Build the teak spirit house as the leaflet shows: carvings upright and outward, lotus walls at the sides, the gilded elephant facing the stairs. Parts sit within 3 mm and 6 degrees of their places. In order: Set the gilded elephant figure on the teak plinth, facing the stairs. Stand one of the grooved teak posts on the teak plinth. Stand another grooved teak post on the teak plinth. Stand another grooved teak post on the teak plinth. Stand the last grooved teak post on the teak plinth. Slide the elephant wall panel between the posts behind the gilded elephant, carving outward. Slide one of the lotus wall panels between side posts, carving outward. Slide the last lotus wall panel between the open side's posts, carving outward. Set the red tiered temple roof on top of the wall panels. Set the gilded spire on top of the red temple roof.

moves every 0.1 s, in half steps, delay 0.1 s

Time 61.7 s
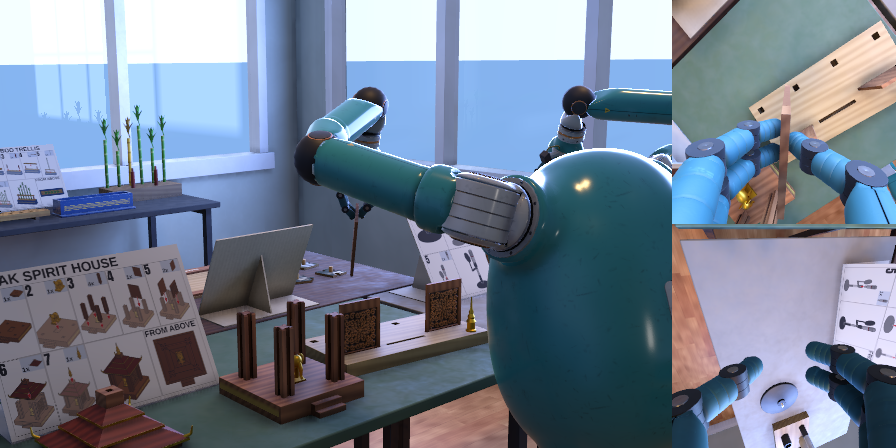C511 R626579751491592537439465571035t500474646i512526646m488525646e702534706 L509580711490597522599510502001t500510645i512492646m488492647e491544630

L446500483514450489500
L448500479513450487500
L449500474511448489500
L452500472510448487500
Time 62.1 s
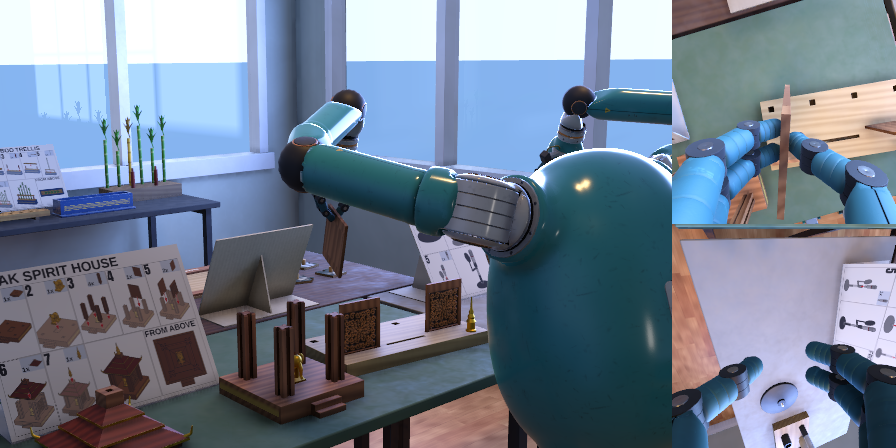C511 R626579751491592537439465571035t500474646i512526646m488525646e702534706 L497580707488595528591500541001t500510645i512492646m488492647e485546622

L453500467507448484500
L456500464506448483500
L459500462504448482500
L462498459501448482500
